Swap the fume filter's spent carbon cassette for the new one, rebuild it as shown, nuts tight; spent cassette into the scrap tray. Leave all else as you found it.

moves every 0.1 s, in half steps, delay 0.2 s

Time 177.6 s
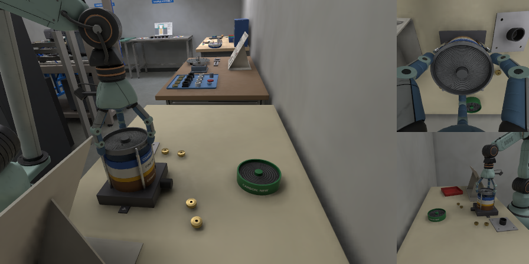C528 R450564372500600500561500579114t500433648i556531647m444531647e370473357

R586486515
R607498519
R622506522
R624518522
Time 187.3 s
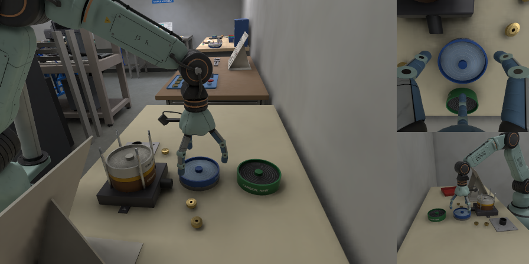C528 R495584380500600500561500579133t500425647i564537647m436536647e417488366

R466392494
R446402491
R419426485i501500500
R393456481
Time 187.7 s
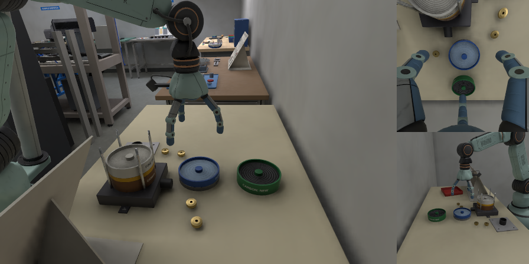C528 R488561378500600500561500579135t500424647i565538647m434537647e404481364

R380480479
R378496478
R389510480
R408524483
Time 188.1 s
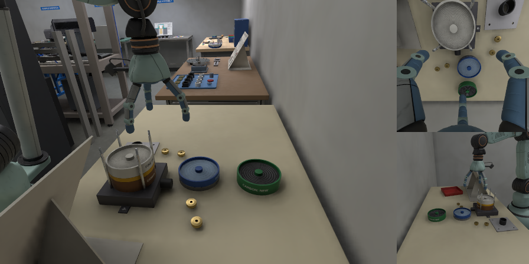C528 R464555374501600500561500579136t500424647i566538647m434537647e380474359

R444550490
R474576495
R494588498
R498588499t500507500i495497500m505497500
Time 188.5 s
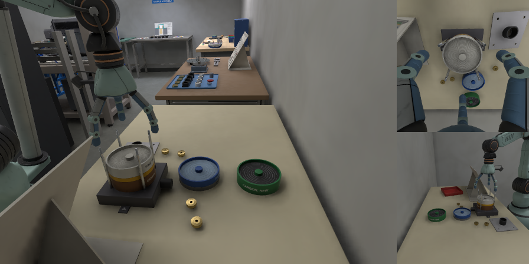C528 R450565372500600500561500579136t500424647i566538647m434537647e370473357

R497578501t500513500i490494500m511494500
R499560502i490495500
R500534500t500507500i491495500m509495500
Rt500494500i500501500m501500500
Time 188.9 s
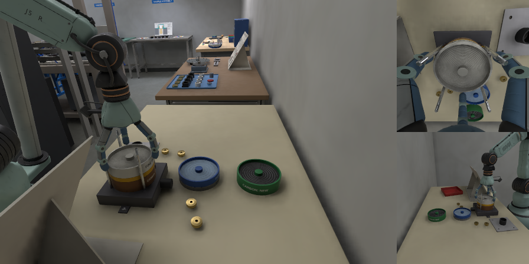C528 R450582372499600500561501579117t500434647i558533647m442533646e378474359

R500502500t500503502i489493502m512494502
Rt500513502i476487500m524487500
Rt500523501i467482497m533482497
hold
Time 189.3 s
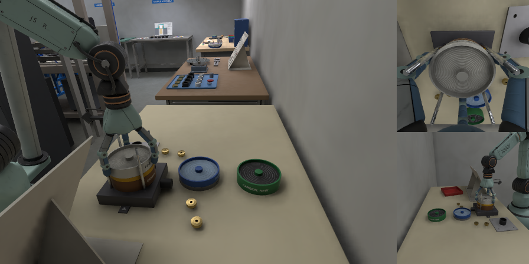C528 R450583372500600500561500579113t500433648i556531647m445531647e379474359

Ri468483498
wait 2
R500498500
R500484500
R500466500
R500446500
R500430500
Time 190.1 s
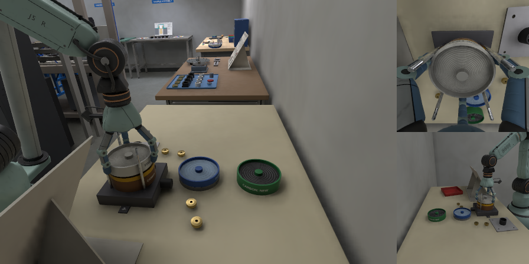C528 R450579372500600500561501579113t500433648i556532647m445531647e377474358

R500424500
R503424499
R513432502
R527440506
